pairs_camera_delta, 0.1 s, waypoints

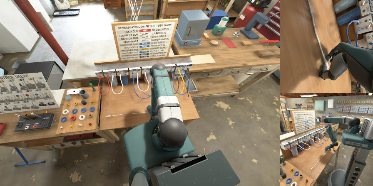R 119 172 1048, 34 30 89, -51 -73 44, 9, tips 17 25 106, 19 55 107, 6 43 74. Base. Head -18 58. Camera 980, 0 -53 -85

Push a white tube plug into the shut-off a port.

position x=+1 y=+4 z=+2 rotation rx=-0.3 ry=+0.2 rz=-0.2 grip=-9 thumb thumb_x=+1 thumb_y=+11 thumb_z=-4 index index_x=+2 index_y=-8 index_z=-5 middle middle_x=+0 middle_y=+0 middle_z=-3 | base forward=+0 left=+0 turn_left=+0.0 | head pan=-0.6 tilt=-0.4
